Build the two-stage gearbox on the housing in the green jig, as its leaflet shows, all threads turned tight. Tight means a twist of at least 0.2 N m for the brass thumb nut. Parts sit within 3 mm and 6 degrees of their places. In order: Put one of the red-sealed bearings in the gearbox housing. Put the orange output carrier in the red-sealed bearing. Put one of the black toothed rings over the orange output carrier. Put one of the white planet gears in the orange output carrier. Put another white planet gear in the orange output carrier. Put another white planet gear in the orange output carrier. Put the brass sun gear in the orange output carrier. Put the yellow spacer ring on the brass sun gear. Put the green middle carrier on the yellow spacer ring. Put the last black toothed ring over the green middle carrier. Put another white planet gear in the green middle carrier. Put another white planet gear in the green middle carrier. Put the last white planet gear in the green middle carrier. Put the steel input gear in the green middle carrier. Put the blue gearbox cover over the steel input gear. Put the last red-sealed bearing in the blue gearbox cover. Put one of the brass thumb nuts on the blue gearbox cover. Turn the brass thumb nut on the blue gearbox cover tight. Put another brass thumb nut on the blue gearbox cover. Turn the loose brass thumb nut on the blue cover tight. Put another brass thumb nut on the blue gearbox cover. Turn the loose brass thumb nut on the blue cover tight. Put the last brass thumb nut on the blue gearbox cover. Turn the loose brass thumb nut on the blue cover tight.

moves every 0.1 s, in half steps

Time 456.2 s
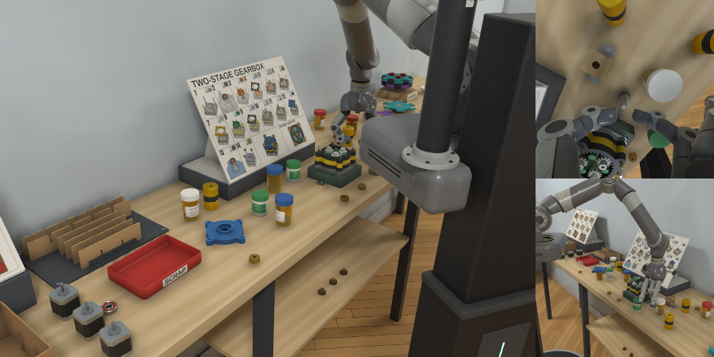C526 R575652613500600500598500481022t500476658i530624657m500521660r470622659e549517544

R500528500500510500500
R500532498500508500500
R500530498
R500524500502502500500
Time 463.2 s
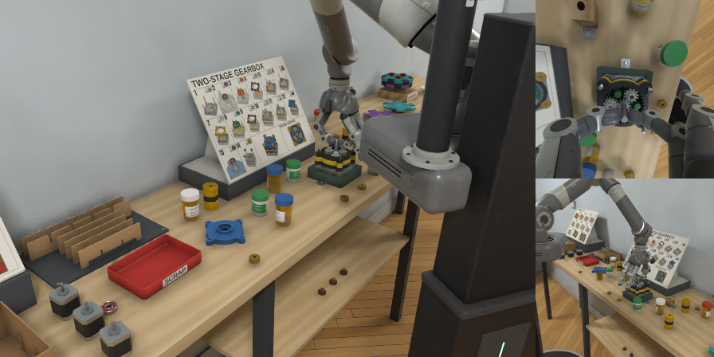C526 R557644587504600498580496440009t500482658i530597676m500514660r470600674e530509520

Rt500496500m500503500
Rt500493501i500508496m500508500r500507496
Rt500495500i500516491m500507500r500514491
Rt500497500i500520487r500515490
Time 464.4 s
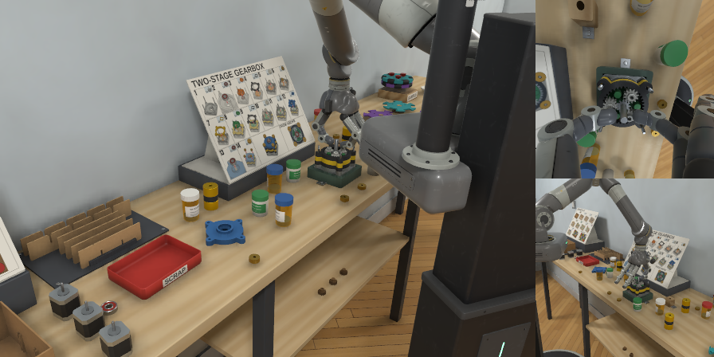C526 R557644587504600498580496440022t500476658i530620661m500522660r470625657e530509520

R489470486i500503497m500509500
R469462467500496500500i500504496
R447468443500490500500i500504496
R429480424500488500500i500503497
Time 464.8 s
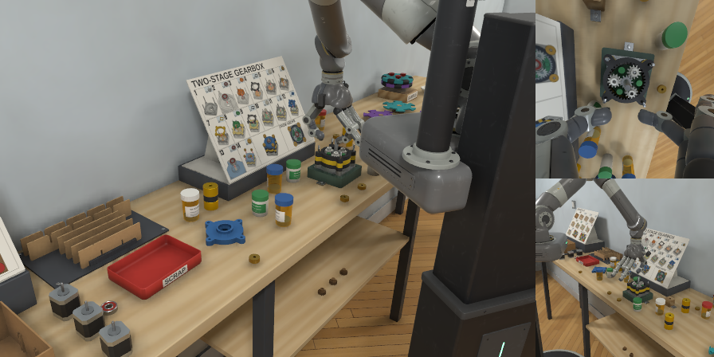C526 R548637578503600498583496444039t500468657i530621660m500531660r470625657e529502510

R419490415500486500500i500503497
R416496412500486500500
R416498410500486502500i500503497
R416500410498486502500
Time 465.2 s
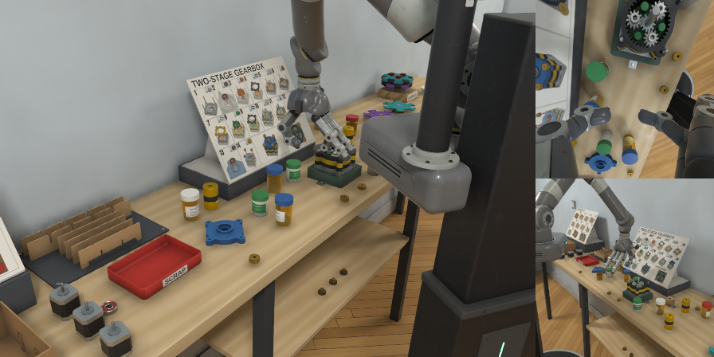C526 R530636558503600499588497453040t500467657i530619662m500531660r470625657e526497491

R416500410498486502500i500503497
R416502410498484502500i500506495
R416500410500484502500
R416500410500486502500i500505496
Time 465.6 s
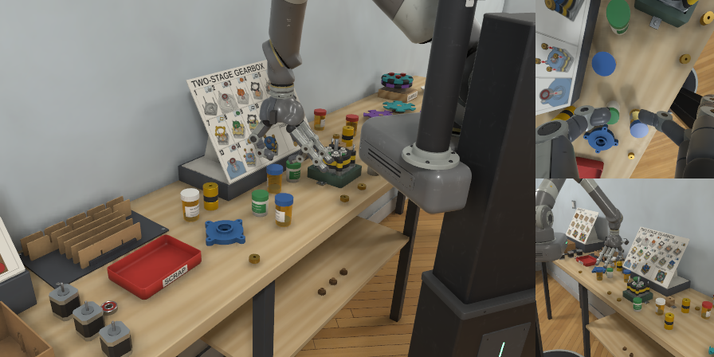C526 R511636538502600500593498464040t500467657i530623659m500531660r470625657e525495474

R416500410500486502500i500503497
R416500410498486500500
R416500410498486500500
R416510412500484502500e494520436
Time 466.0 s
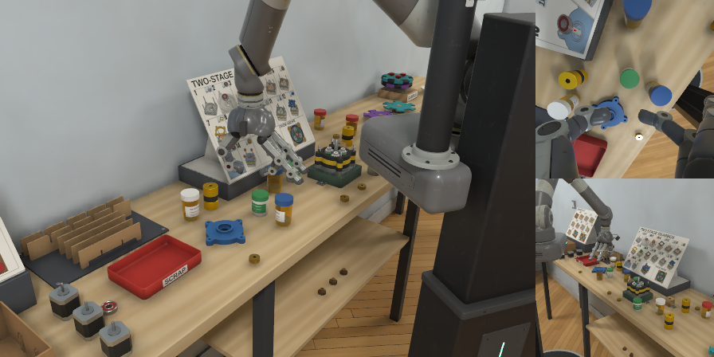C526 R492636518501600500597499474040t500467657i530625657m500531660r470625657e525496458

R421528415501486504500
R434550429500488502500
R452570450498492502500
R472574471498496502500
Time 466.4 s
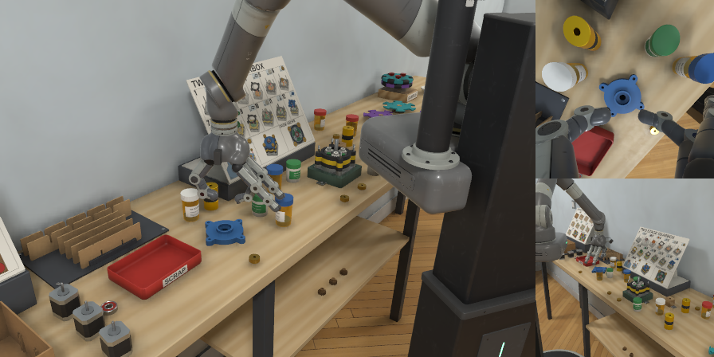C526 R479649503501600500598499481040t500467658i530625657m500531660r470625657e520506449

R490562490
R498538498
R502516502
hold
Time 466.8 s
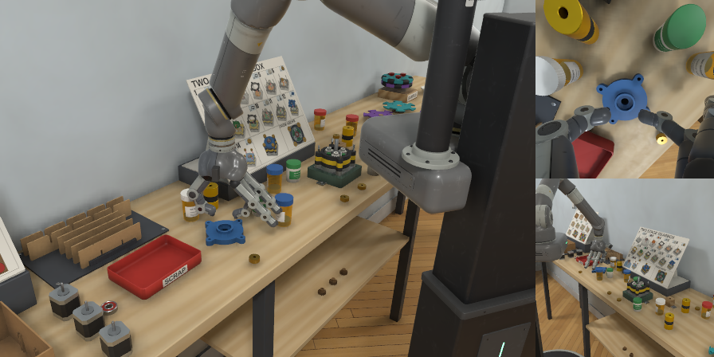C526 R479656502500600500598500482040t500467658i530625657m500531660r470625657e516512450

hold
hold
hold
hold
R500498502
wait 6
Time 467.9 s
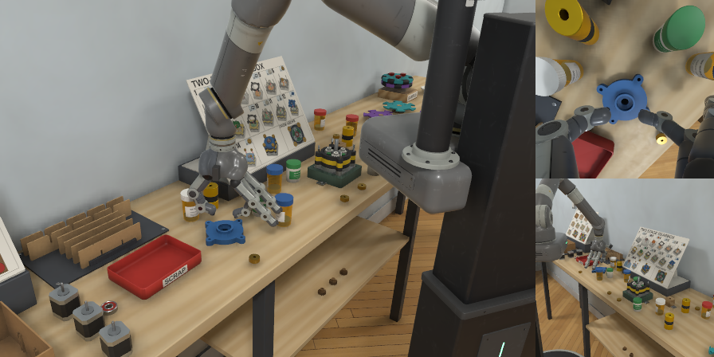C526 R479655503500600500598500482040t500467658i530625657m500531660r470625657e516511450

R502514500500494500500
R502528498500488500500
R502532498500490500500
R500530498500494500500
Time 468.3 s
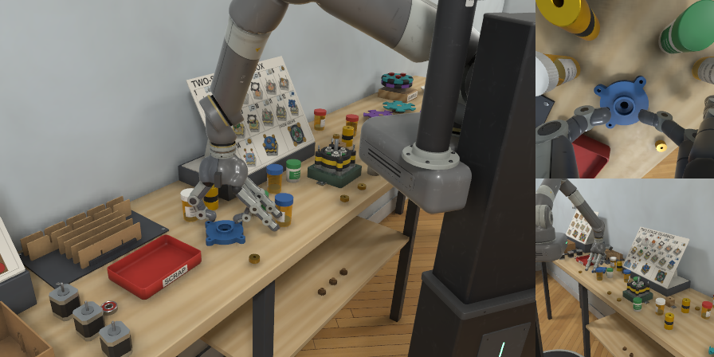C526 R479659503500600500599500487040t500467658i530625657m500531660r470625657e514514452

R500522500
R502516500
R502510500
hold
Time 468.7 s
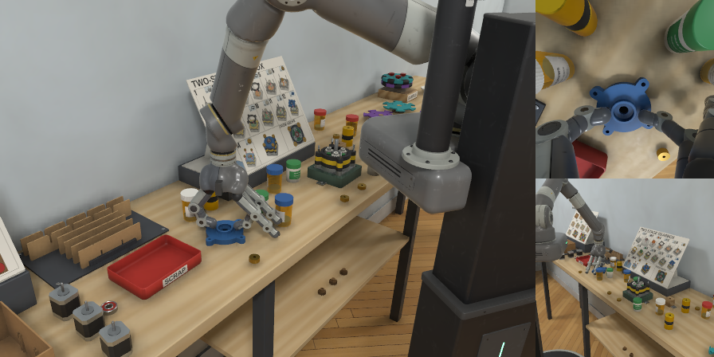C526 R479664502500600500599500489040t500467658i530625657m500531660r470625657e513517453

hold
Rt500505501m500495500
hold
Rt500505500m500495500
Rt500499500m500495500
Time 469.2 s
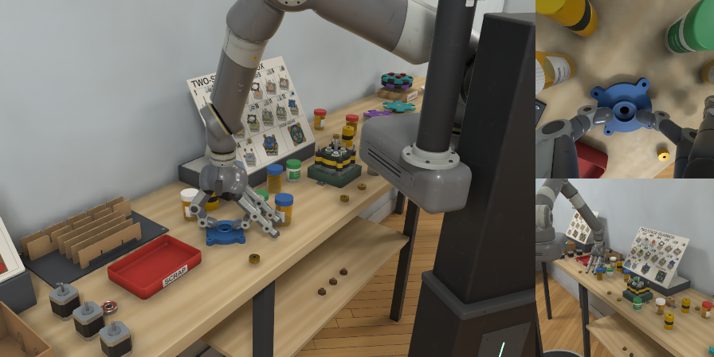C526 R479664502500600500599500489033t500470659i530625657m500526661r470625657e513516453

Rt500501499i500498501m500496498r500499501
Rt500502498i500493506m500495497r500496503
Rr500495504
Rt500505498i500495505m500495498r500495504
Ri500492506m500494498r500492506
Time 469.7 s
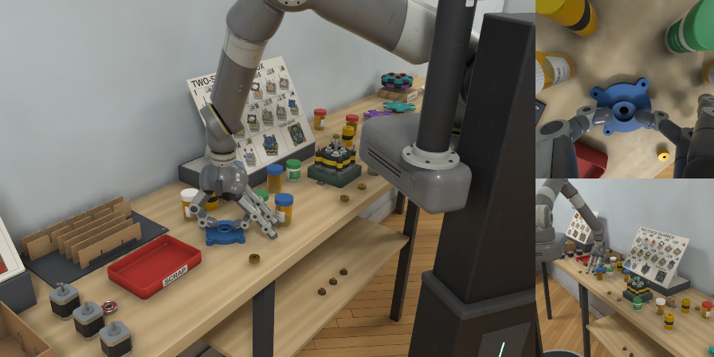C526 R479664502500600500599500489032t500470658i530618663m500526660r470619662e513516453

Ri500494505m500493498r500492506
Rt500506498m500492498r500492506
R500496500t500506497i500496502m500491497r500492505
R500482500t500507497i500499501m500490496r500493504
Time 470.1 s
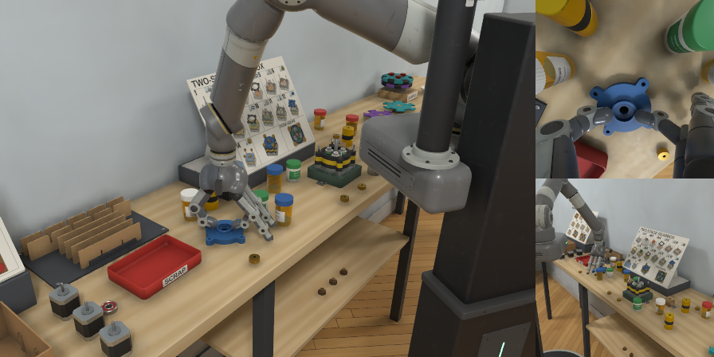C526 R479664502500600500599500489032t500470658i530611668m500526660r470608669e513516453

R500462500t500508497i500498501m500489496r500494504
R502438500i500495503m500488495r500492504
R502420500t500509496i500497502r500493504
R502410502
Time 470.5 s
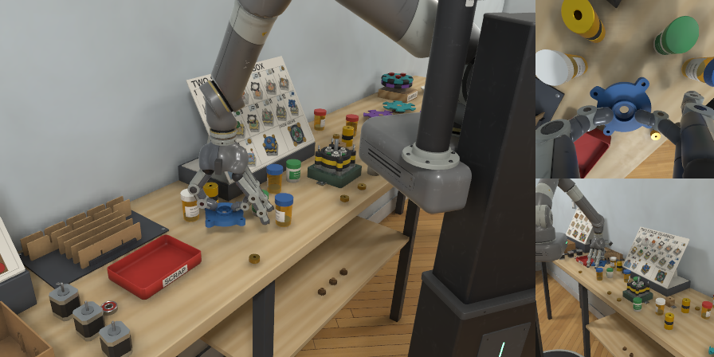C526 R479649502500600500599500489032t500471658i530604673m500526660r470600674e518508450

R506404509500498500500i500505497m500487494r500495502
R518406521500494498500
R531414533500492498500
R546434548500488498500
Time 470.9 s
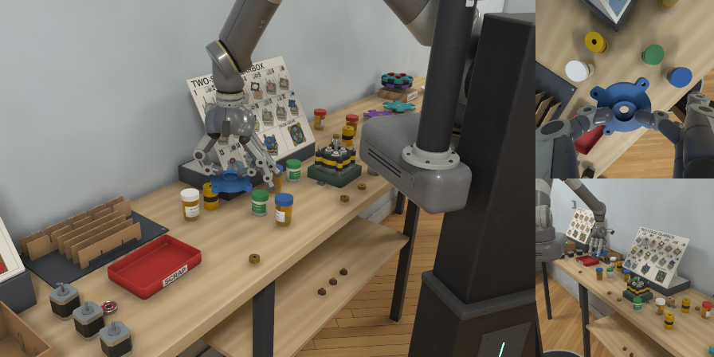C526 R484629508499600500600501494032t500470658i530608670m500526660r470596675e529494451

R558456562500484498500i500499500r500499501e529462535
R564476572500482500500
R566490573500482500500
R569496575500482498500i500495503
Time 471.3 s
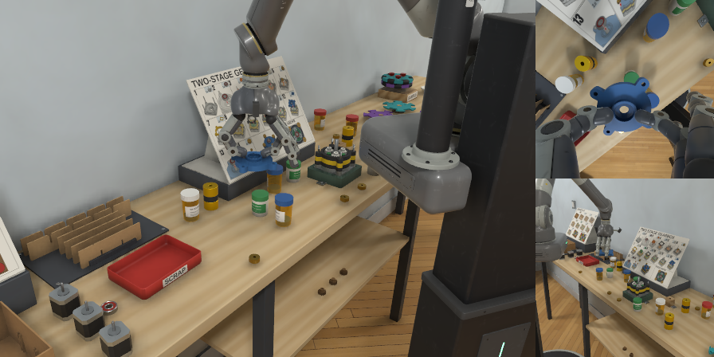C526 R498625523499600500600501508032t500470658i530607671m500526660r470595676e534487461

R568500573500482498500
R568500573502482500500i500494503
R569498575502482500500
R569498575500482500500
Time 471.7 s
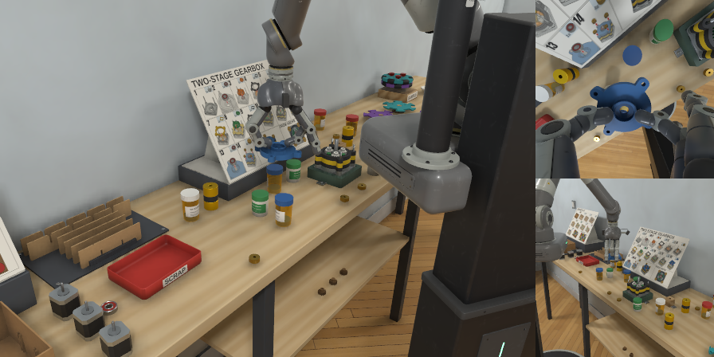C526 R513625540499600500598501522032t500470658i530600674m500526660r470595676e537483475

R568500573500482500500i500497501
R566500573502482498500i500496502
R568500573502482498500
R568500573500482500500i500497501
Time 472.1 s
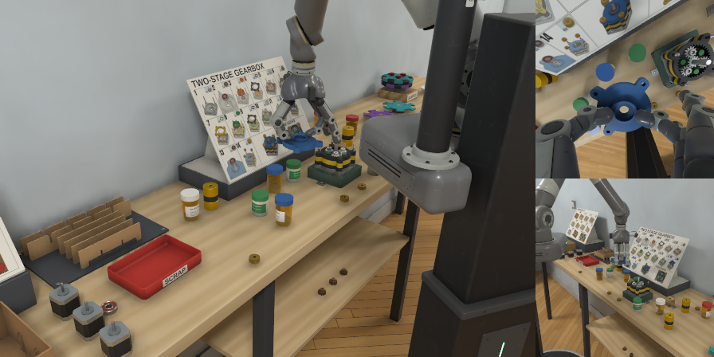C526 R526625554500600500594500534032t500470658i530597676m500526660r470595676e541483489

R569498575500482500500
R568498573502482500500
R568500571502482500500
R566502573500482500500
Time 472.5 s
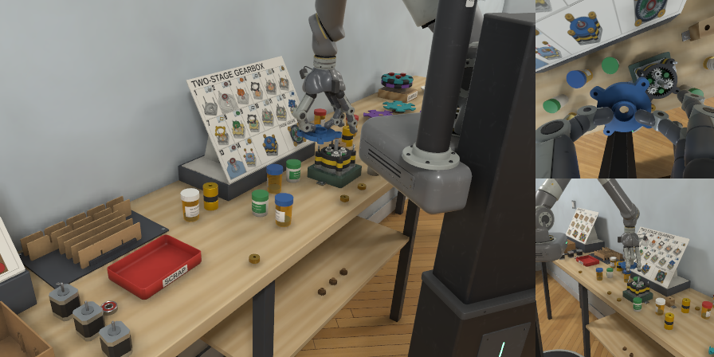C526 R543625573500600500587500549032t500470658i530595676m500526660r470595676e546484503

R566506573500482500500
R561516568502484500500
R553524555502486500500e508526555
R535532536e502526544
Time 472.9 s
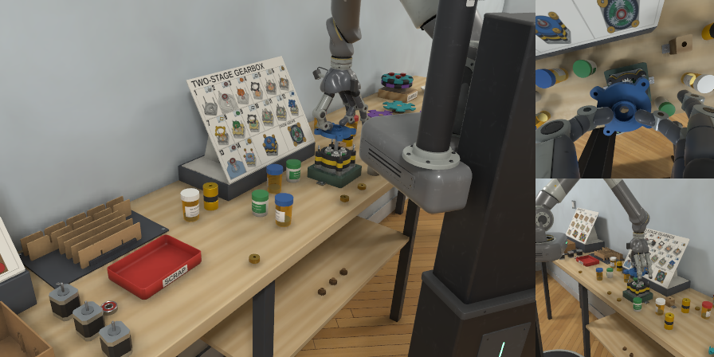C526 R556629586500600500581500559032t500471658i530595676m500526660r470595676e549488517

R518534519502496500500e500522531
R505520507
hold
hold
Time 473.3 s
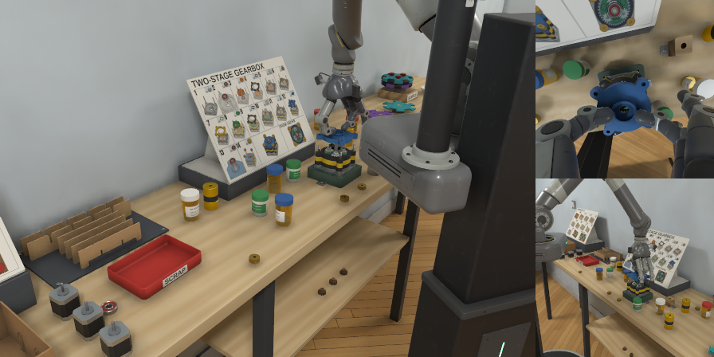C526 R557633588500600500580500560032t500470658i530595676m500526660r470595676e549491521

hold
R502500500
hold
hold
hold
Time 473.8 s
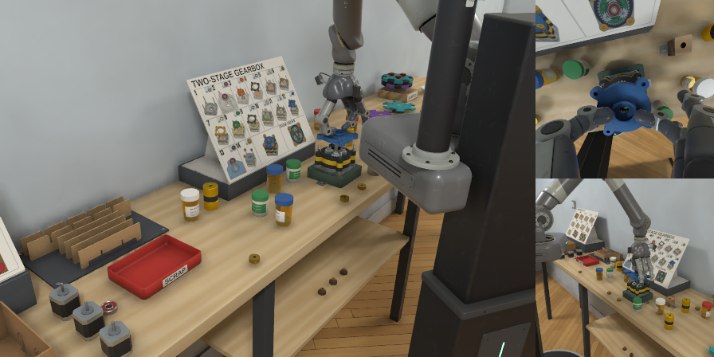C526 R557633588500600501580500560032t500470658i530595676m500526660r470595676e549491521

R500502500
R498506500
R498510500500502498500
R500510500
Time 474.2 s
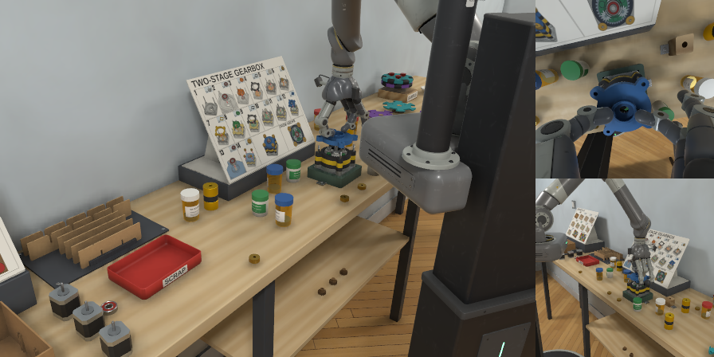C526 R557635588501600500580499560032t500470658i530595676m500526660r470595676e548492521

R500510500
R500510500
R500512500
R500512498
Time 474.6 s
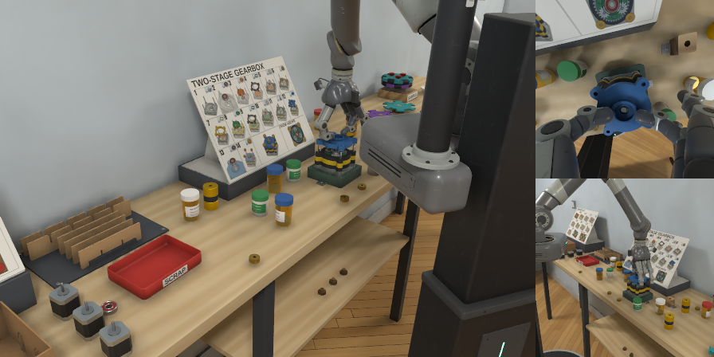C526 R557637588501600500580499559032t500470658i530595676m500526660r470595676e548494523

R500510498
R500510500
R500510500
R500510500
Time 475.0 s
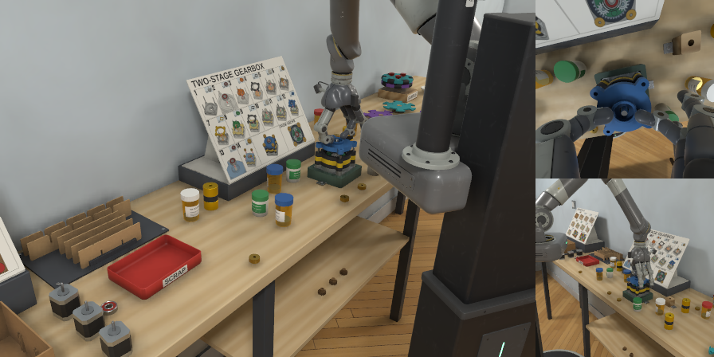C526 R557640588501600500580499559032t500470658i530595676m500526660r470595676e547495524

R500510500
R500510500
R500510500
R500510500
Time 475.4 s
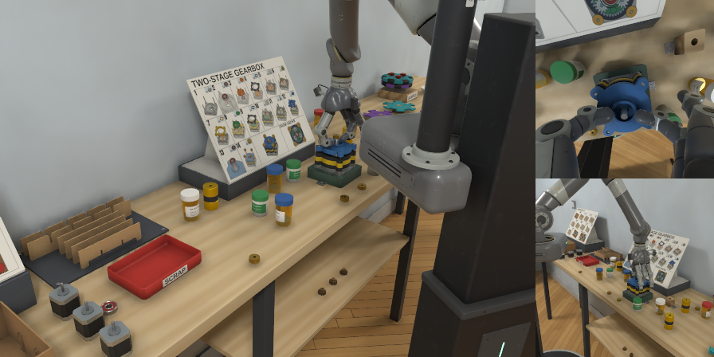C526 R557642588501600500580499559032t500471658i530595676m500526660r470595676e547496525

R500510500
R500510500
hold
hold
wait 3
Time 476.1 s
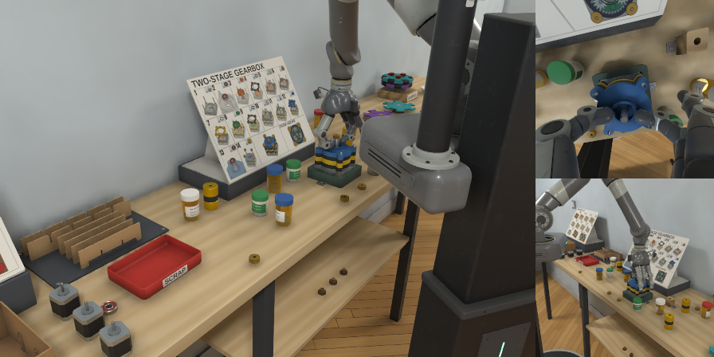C526 R557644588501600501580499559032t500470658i530595676m500526660r470595676e547497526

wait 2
Rt500504498m500493497
Rt500499500m500499500
Rt500498500m500502500
R500502500t500497500m500503500
Rt500496500m500505500
Rt500496500m500504500
Ri500511494m500503500r500511494
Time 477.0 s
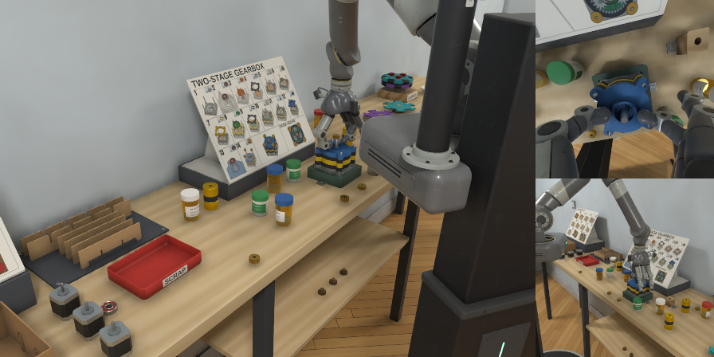C526 R557644588501600500580499559041t500466658i530595676m500530660r470595676e547498527

Rt500499500i500517491r500518490
Ri500517490r500520488
Ri500515490r500517488
Ri500513491r500512491
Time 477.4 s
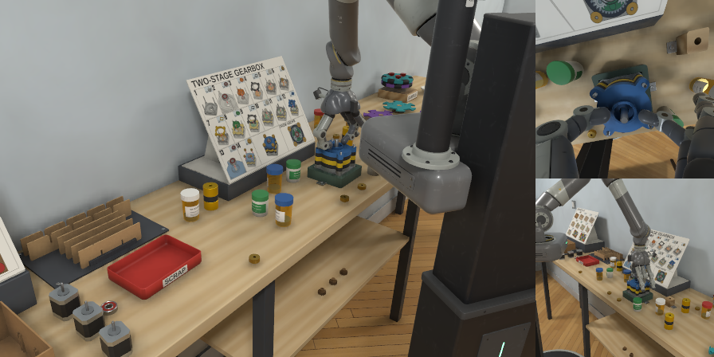C526 R557644588501600500580499559042t500466658i530616664m500531660r470618662e547498527

Ri500510493r500508493
Ri500506495r500504496
Rr500502498
Ri500502498
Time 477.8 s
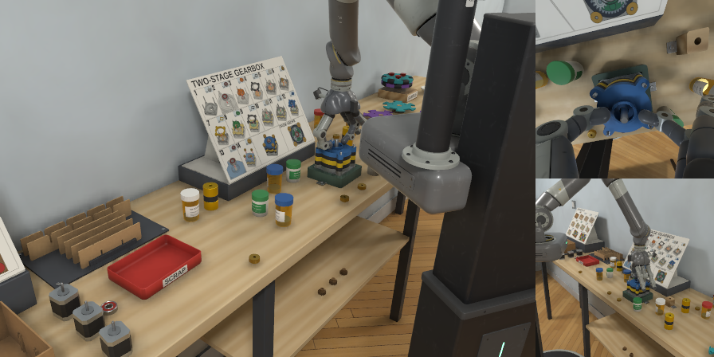C526 R557644588501600500580499559042t500466658i530622660m500531660r470624657e547498527

R500486498t500503499i500502498m500497499
R495464493500498500500t500505499i500500499m500494498r500495504
R481450477500492500500t500502499i500503497m500498499r500500501
R461446452500484498500t500501500i500505496m500501500r500501499
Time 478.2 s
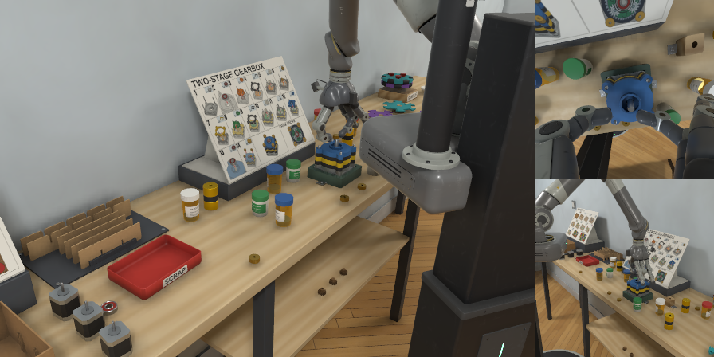C526 R554636584501600501578499563036t500469657i530620662m500528659r470623658e547493521

R440456430500476498500i500505496m500502501
R427476414500472500500i500504496
R422492409498470500500
R420498407498470498500t500499500i500502498
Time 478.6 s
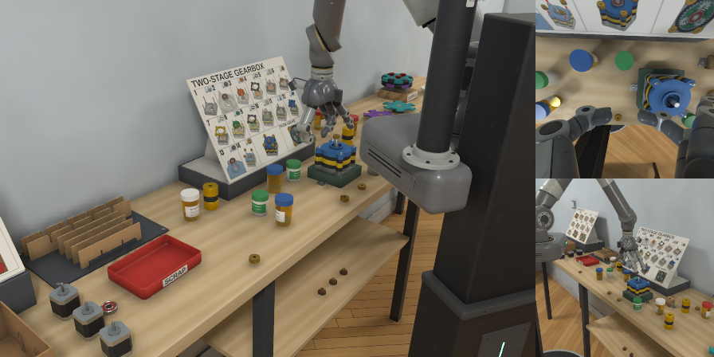C526 R538631565501600501562499578037t500469658i530621660m500529660r470624657e546484506

R420500407498470498500i500503497
R419500405498468500500
R419500405498468500500i500504496
R420500407498470500500
